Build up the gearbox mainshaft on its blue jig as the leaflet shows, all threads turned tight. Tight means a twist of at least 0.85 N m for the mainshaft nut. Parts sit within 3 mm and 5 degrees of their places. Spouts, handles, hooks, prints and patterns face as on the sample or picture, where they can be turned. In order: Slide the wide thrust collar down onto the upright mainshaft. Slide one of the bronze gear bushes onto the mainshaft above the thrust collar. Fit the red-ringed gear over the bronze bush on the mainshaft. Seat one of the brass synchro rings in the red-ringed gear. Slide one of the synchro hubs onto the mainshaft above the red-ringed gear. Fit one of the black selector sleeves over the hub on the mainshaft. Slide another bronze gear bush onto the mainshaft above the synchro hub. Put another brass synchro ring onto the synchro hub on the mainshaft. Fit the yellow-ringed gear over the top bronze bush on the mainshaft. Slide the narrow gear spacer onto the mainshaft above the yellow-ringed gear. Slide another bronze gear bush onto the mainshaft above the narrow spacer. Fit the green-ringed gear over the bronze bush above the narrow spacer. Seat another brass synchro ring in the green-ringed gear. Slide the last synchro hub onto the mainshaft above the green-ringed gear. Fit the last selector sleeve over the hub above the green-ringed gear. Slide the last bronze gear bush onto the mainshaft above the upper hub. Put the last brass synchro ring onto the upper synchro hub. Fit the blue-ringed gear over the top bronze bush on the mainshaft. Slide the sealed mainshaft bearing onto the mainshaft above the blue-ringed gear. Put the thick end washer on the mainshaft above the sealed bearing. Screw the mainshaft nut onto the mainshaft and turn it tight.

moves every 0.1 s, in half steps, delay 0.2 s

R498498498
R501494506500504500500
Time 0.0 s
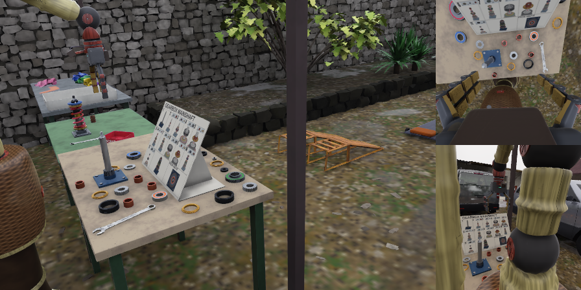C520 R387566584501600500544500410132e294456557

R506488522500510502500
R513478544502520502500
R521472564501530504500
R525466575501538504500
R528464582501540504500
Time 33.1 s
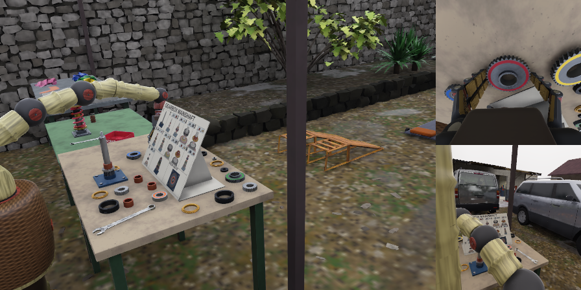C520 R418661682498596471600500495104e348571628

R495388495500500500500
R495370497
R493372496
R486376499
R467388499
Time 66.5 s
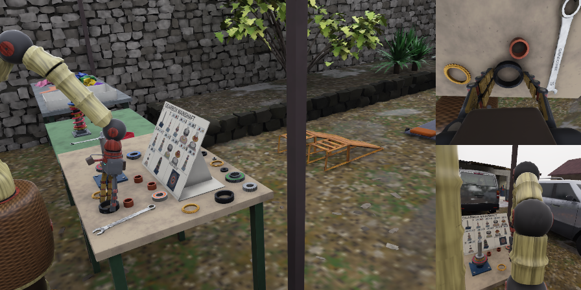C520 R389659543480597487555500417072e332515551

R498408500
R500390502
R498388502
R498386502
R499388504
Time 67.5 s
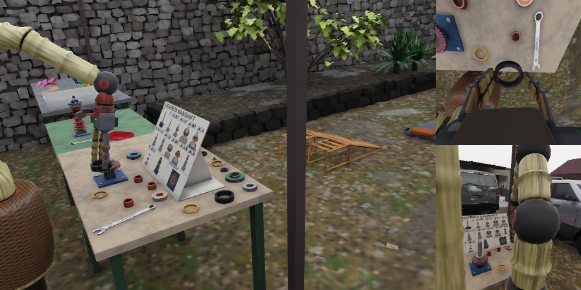C520 R388615547481597487555500417072e308500552

R473468600
R472476604
R472476604
R472478604
R472478604
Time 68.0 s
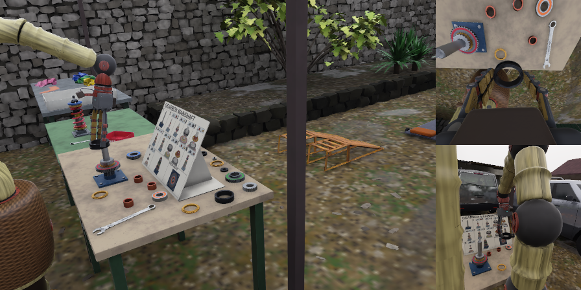C520 R382604570480597486555499417072e301498557

R474478605
R474478605
R475480599
R475484589
R483500560
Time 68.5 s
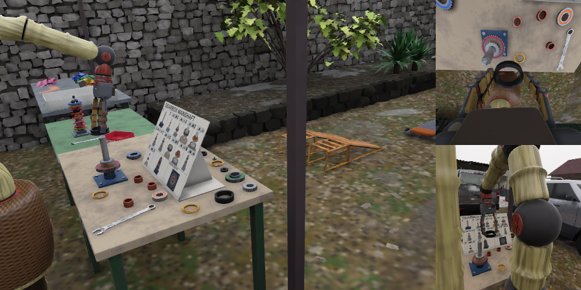C520 R374599597480597486556500417072e299497563

R491516531
R498516508
R500506500500500500500
hold
hold
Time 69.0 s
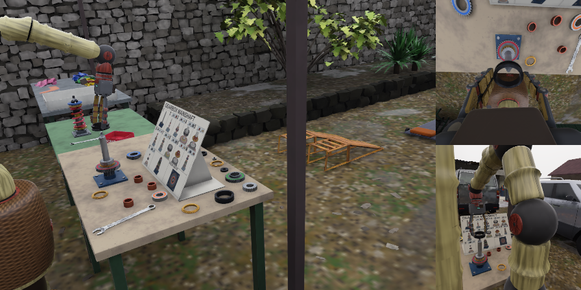C520 R371600611480597487555500417072e300498567

hold
hold
hold
R499496494
hold
hold
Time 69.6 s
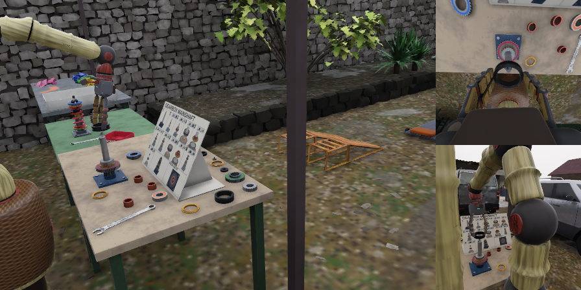C520 R371600611480597487555500417072e300498568

hold
R500510498
R498528498
R498550498
R498564498
R498574498
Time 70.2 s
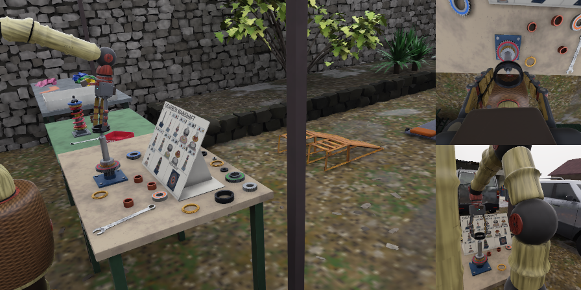C520 R371603610480597487555500417072e301499568

R499578496
R499580496
R497578495
R498568498
R498554498
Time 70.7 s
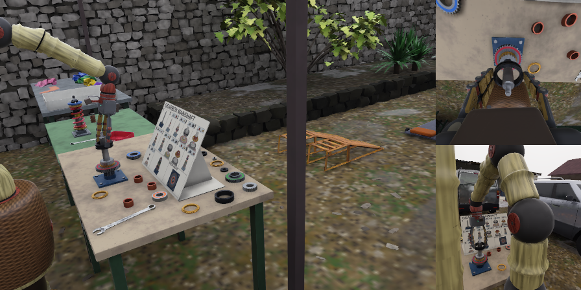C520 R371622610480597486555500417072e308503572

R498538498
R498526498
R498510498
hold
hold
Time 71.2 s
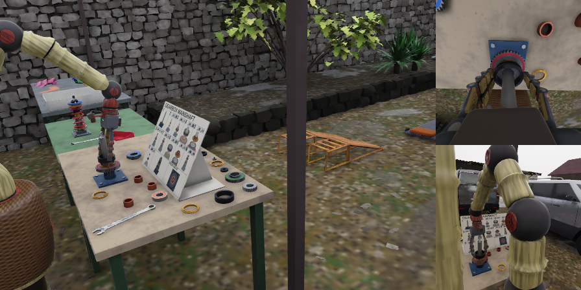C520 R371636610480597487555500417072e313507575

hold
hold
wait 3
R500502498
R500508498
R500512498
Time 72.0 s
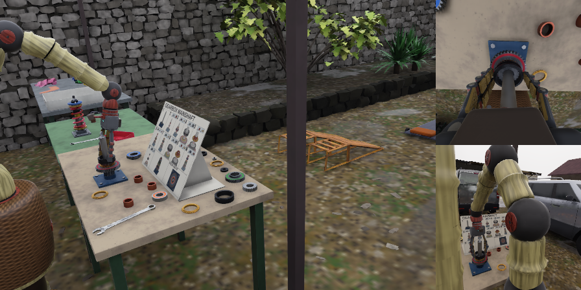C520 R371637610480597487555500417072e313507575

R500512498
hold
hold
hold
R500498498500500500514
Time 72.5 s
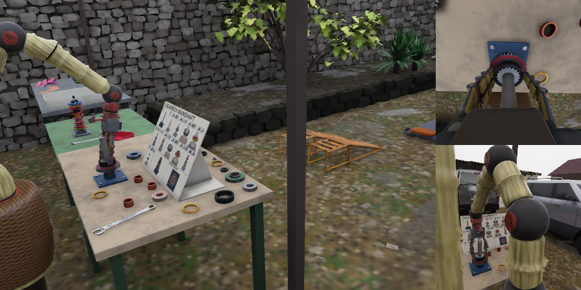C520 R371640610480597487555500417072e315508576

hold
hold
hold
R498498498
hold
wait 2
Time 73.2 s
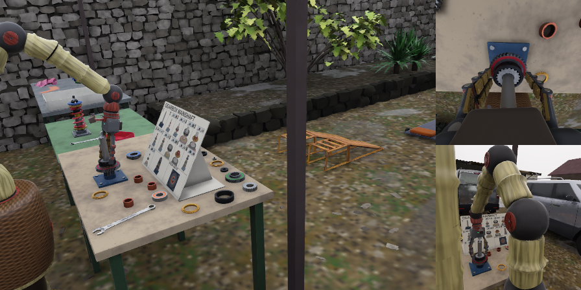C520 R371640610480597487555500417086e315508576

hold
hold
R498478498500500498500
R498456498
R498424498502502498500
R500404498502502498500
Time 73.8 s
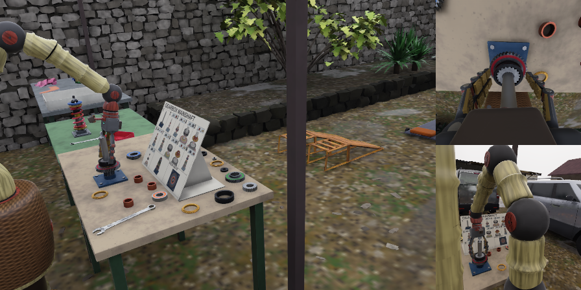C520 R371638610480597487555500417086e314508576

R502390498503502497500
R500384498
R498382498500500498500
R504386493500502498469
R516406473503502497500
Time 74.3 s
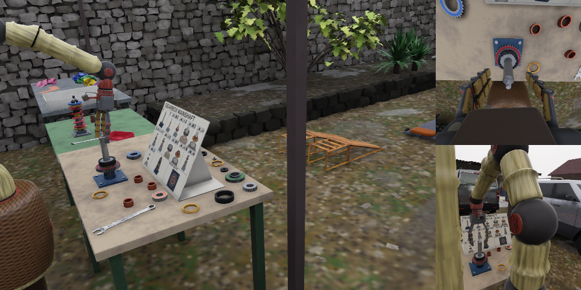C520 R371613610483598489554500416086e303501569

R527436449503502495500
R536488428503504495500
R540536418503504495500
R540568418503502495500
R541576421504502493500
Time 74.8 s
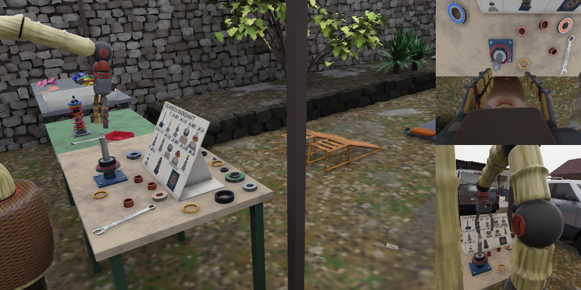C520 R376597602486599492553500415079e296497562

R539576420502502492500
R537576420502502492500
R537574420502502492500
R539576420502502492500
R539576420502502492500
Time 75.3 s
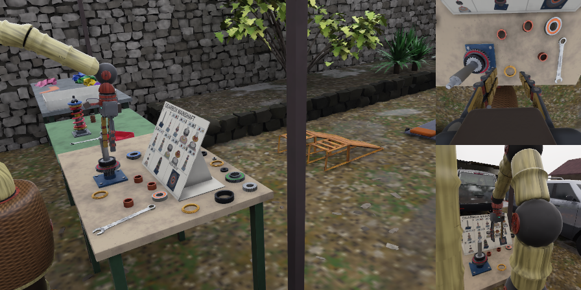C520 R387617580491599496551501414055e303499559

R539576422502502492500
R539574422504502493500
R539574422504502493500
R536572426502502492500
R533568431501502494500
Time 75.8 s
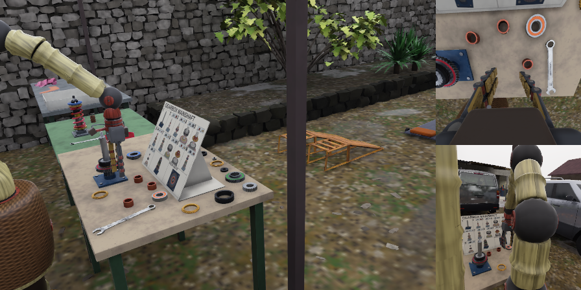C520 R398636561496600499549501413055e315505555

R525552448501502494500
R518536465
R508516483
hold
hold
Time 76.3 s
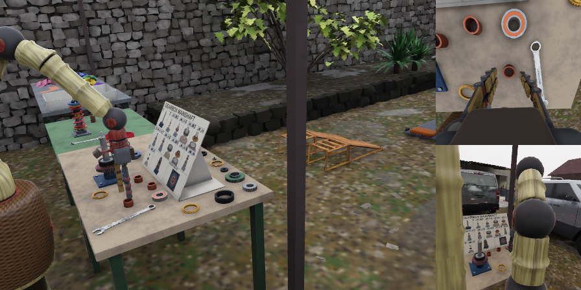C520 R406650547499600501548501412055e327512549

hold
hold
hold
R495498503
hold
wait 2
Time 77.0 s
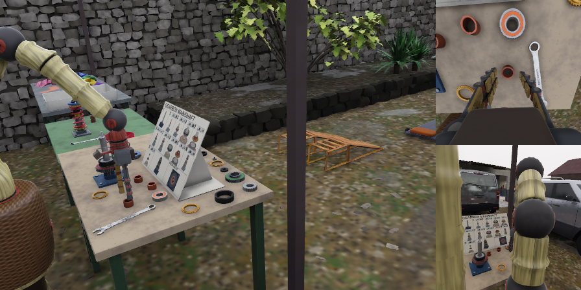C520 R406650547500600500548500412055e327512549

R496508501
R496520501
R496530501
R498530502500500498490
R496524501
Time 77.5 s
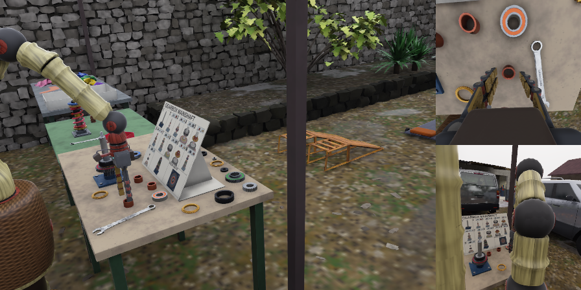C520 R406653547500600500548500412055e328513549

R496516501
R498508500
hold
hold
R498496502500500500460
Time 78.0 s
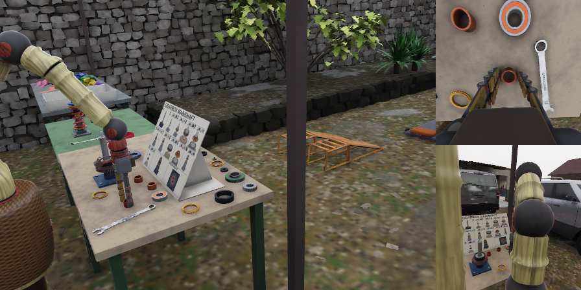C520 R405659547500600501548500412045e331515549

R498496502500500500460
R498496502500500500460
R498496500500500500464
hold
hold
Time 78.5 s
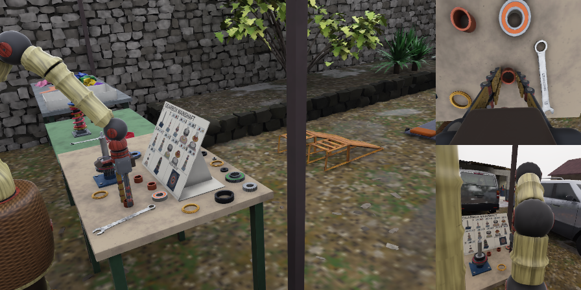C520 R406659548500600501548501412036e332515549

R498496502
hold
hold
hold
R498478500
R498458500
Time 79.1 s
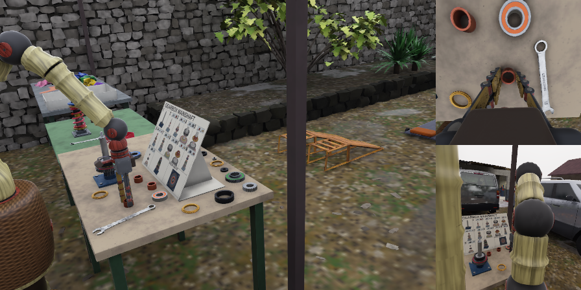C520 R406659548500600501548501412035e332515549

R498428500
R495408503
R494394511
R489392522
R480400539
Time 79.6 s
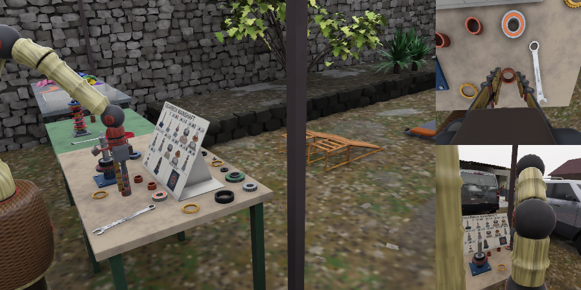C520 R405644548501600501548500412035e325510549

R470410555
R458426571
R454436582
R451446588
R450450590
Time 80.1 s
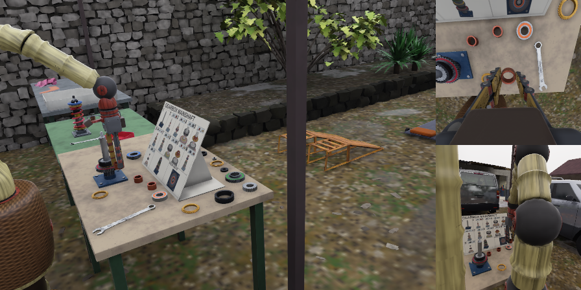C520 R399624558501600500548500412035e309502553

R450452590
R450452590
R448452589500500502500
R450452590
R450450590
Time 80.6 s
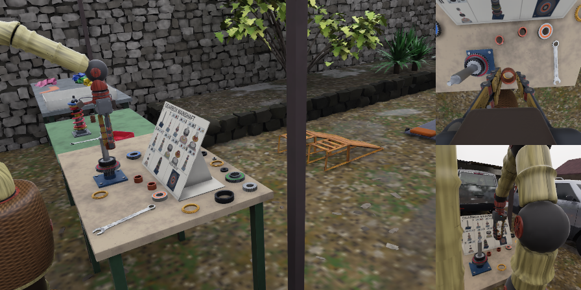C520 R387611580501600500548500412035e295497556

R451452588
R454454582
R458462575
R470484553
R482508529
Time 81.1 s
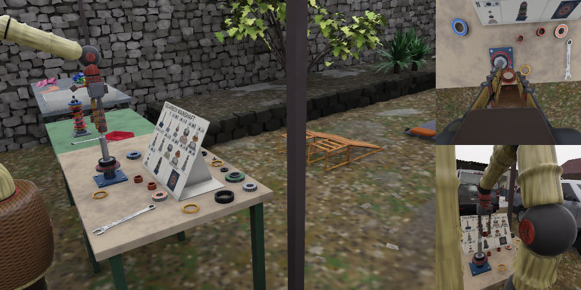C520 R373599604501600499548499412035e286495558

R494514511
R498504502
hold
hold
hold
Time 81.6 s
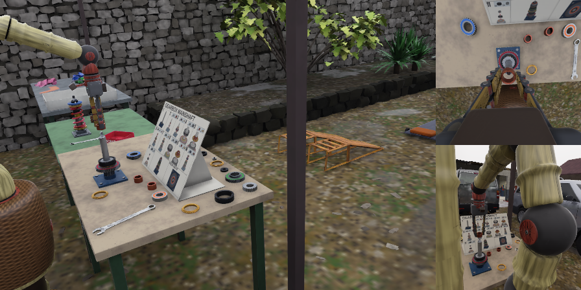C520 R370600610500600500548500412035e286495559

hold
R501498496
hold
hold
hold
R497512495
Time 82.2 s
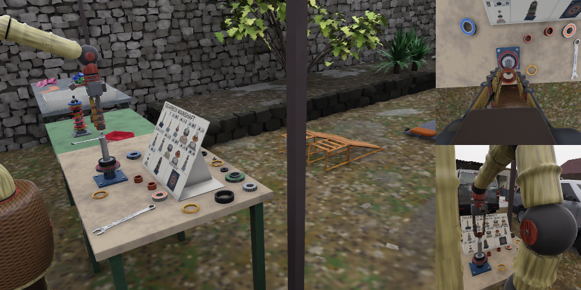C520 R370600610500600500548500412035e286495559

R497526495
R497534495
R498530498
R498530498
R498532498
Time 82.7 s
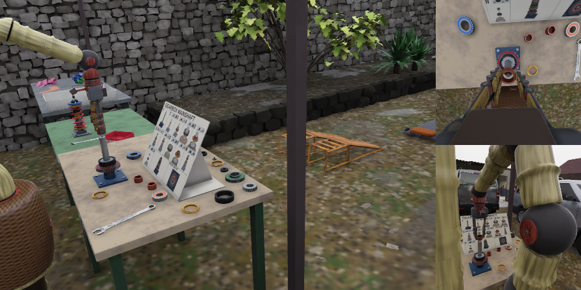C520 R370605610500600500548500412035e287496559

R498548498
R498566498
R498578498
R498578498
R498570498
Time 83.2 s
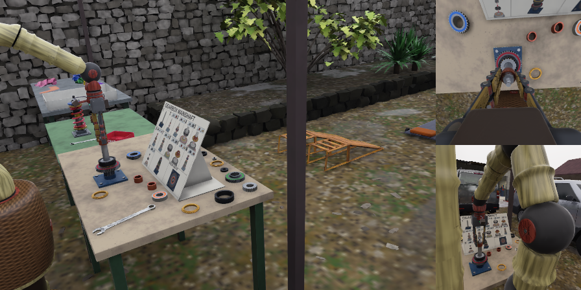C520 R370617610500600500548500412035e292498562

R498556498
R499536496
R498522498
Re515494507
R498500498
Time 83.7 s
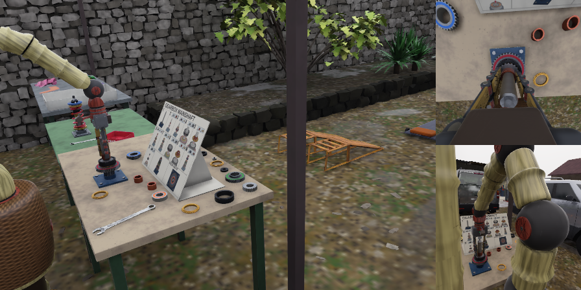C520 R370634610500600500548500412035e299501566

hold
hold
R498498498500500500514
hold
hold
hold
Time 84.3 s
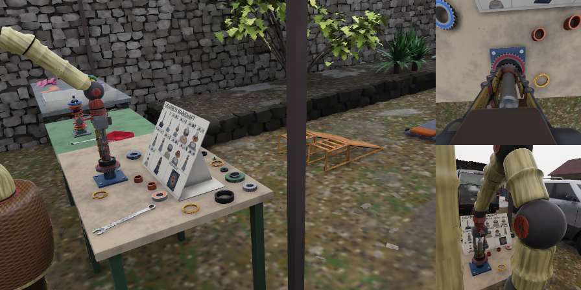C520 R370635610500600500548500412035e300501567

hold
hold
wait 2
R498478498
R498456498
R500426498
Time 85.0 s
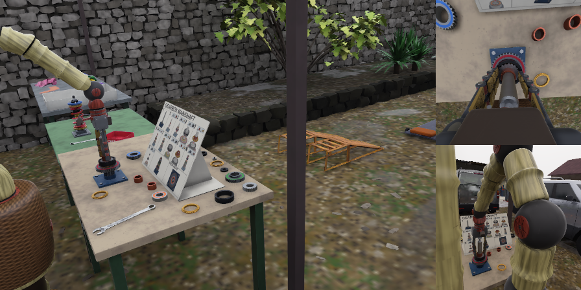C520 R370635610500600500548500412049e300501567

R501406496
R500388498
R500384498500502500500
R500384498
R500388492500500500535
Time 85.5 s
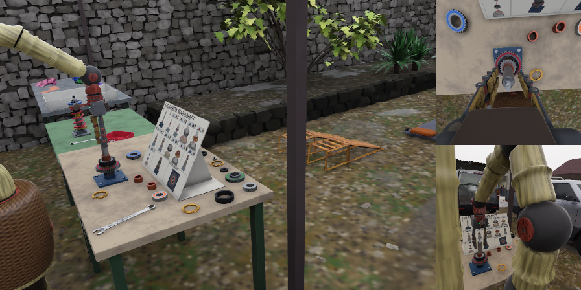C520 R370617610500600500548500412049e291497562

R500404469500500500500
R500430443
R500486422500502502500
R498538412
R499572410
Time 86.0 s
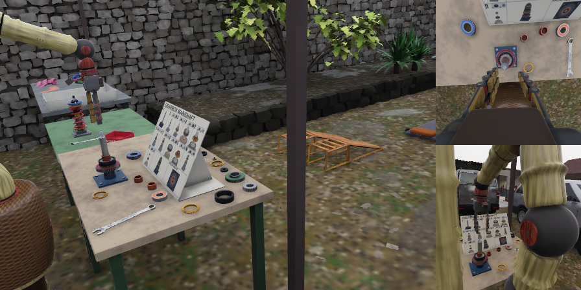C520 R370592604501600500547500412049e281494555

R498576412
R497578418498502500500
R496584422
R498592432
R497600444
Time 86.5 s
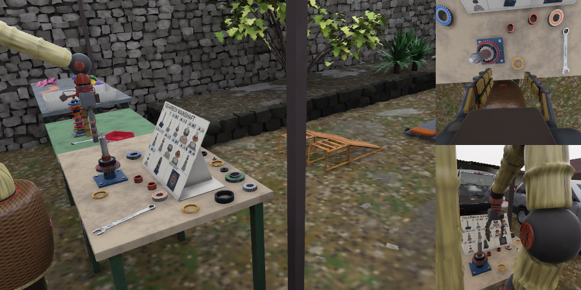C520 R370605585500600501546501411080e280495553

R498606463
R496608479
R496608489
R497600495500500498500
R496578499
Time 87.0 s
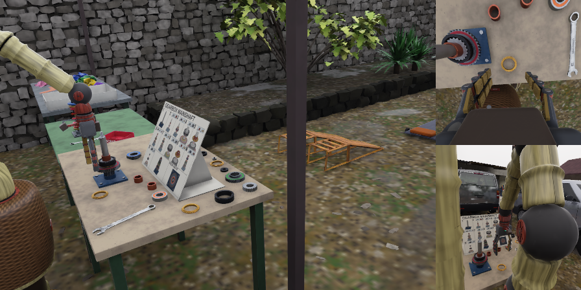C520 R370633571500600500546500411084e291498555

R496552499
R498524500
hold
hold
R498498500
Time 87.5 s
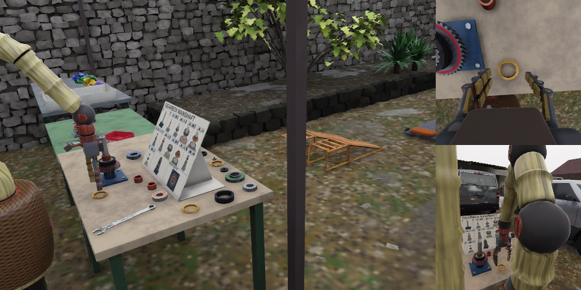C520 R370651571500600500545500411084e303503557

hold
hold
R498510498
R498524498
R498538500
R500540500500500500490
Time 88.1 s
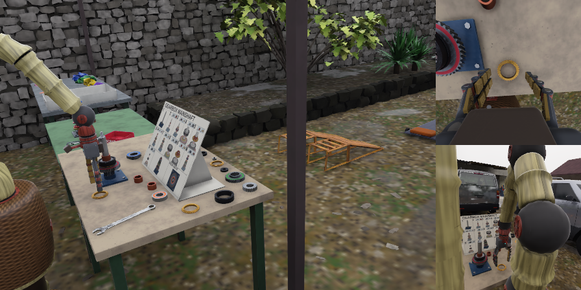C520 R370652571500600500546500411084e303503557

R500534500
R498522498
hold
R498500500
R500498500
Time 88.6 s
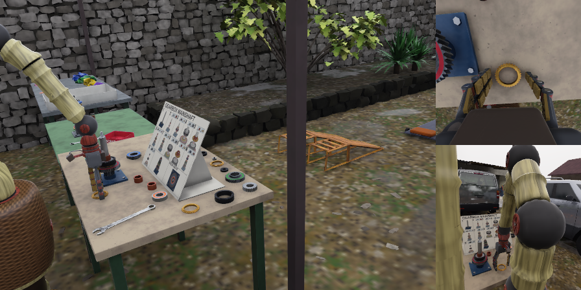C520 R370661571500600500546500411082e311507558

R500498500500500500460
R498498498500500500460
R498496498500500500460
R498496500500500500460
R500496500500500500490
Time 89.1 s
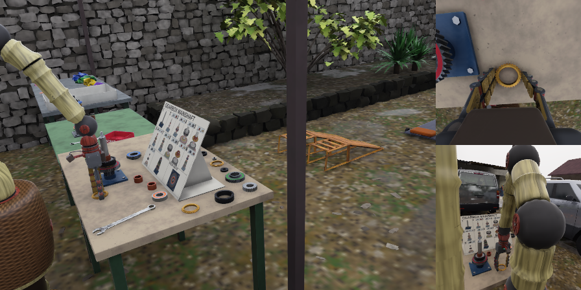C520 R371661571500600500546500411065e311507559

R500498500500500500490
R498498498500500500490
hold
hold
hold
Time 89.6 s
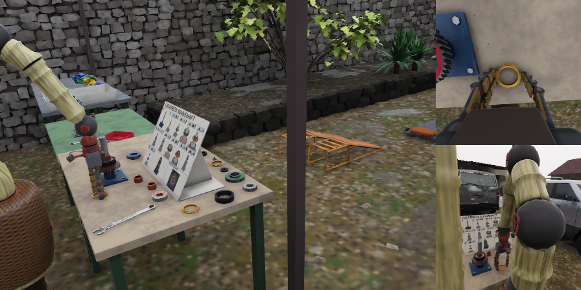C520 R370661571500600500546500411063e311507559

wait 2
R500480500
R500460500
R500430500
R498410500
R498394498
R498390498
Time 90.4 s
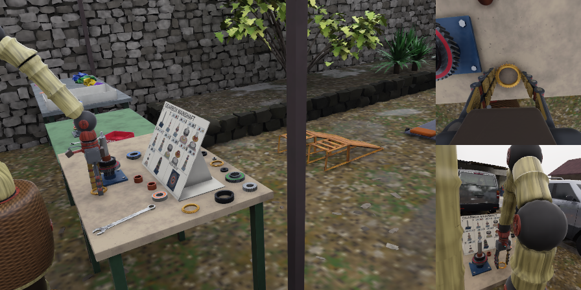C520 R371654571500600500546500411063e305504557

R500388498
R500388500
R500388502
R501388506
R501392523
